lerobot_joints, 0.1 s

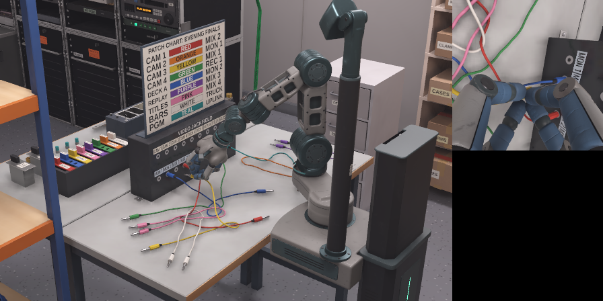R joints 32 -84 -6 138 22 19 73, 512 115 975, 54 11 -83, 72 -58 39, 6, tips 0 -15 155, 8 0 153, 0 9 153, -15 0 155. Torso joints 579. Base. Camera -863 1605 2016, 58 -69 -43, -77 -64 0
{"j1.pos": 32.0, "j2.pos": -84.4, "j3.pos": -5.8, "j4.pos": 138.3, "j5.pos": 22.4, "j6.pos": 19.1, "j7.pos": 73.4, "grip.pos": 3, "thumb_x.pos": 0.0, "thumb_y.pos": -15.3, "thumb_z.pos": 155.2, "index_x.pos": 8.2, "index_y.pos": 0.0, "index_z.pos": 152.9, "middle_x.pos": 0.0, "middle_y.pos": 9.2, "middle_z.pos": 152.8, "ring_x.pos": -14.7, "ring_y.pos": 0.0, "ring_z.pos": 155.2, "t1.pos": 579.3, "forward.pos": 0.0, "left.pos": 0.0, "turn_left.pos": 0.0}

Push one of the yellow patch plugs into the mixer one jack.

{"j1.pos": 33.2, "j2.pos": -79.9, "j3.pos": -2.4, "j4.pos": 136.7, "j5.pos": 23.1, "j6.pos": 18.3, "j7.pos": 75.5, "grip.pos": 0, "thumb_x.pos": 0.0, "thumb_y.pos": 2.2, "thumb_z.pos": 144.7, "index_x.pos": -14.5, "index_y.pos": 0.0, "index_z.pos": 136.0, "middle_x.pos": 0.0, "middle_y.pos": -13.5, "middle_z.pos": 136.0, "ring_x.pos": 13.3, "ring_y.pos": 0.0, "ring_z.pos": 135.2, "t1.pos": 579.3, "forward.pos": 0.0, "left.pos": 0.0, "turn_left.pos": 0.0}
